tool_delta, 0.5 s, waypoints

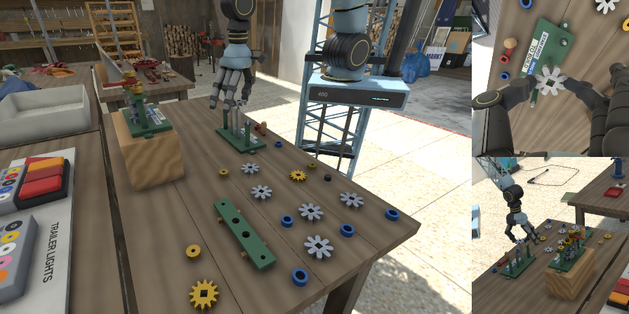R 5 260 824, 0 100 0, -63 0 -78, 43, tips 0 -34 176, 30 100 175, 0 32 177, -30 99 175. Base. Camera 436, -1 52 85, 100 2 0

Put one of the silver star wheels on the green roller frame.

R495498583500500500485t500514497i500500500m500480494r500500500 B500500500
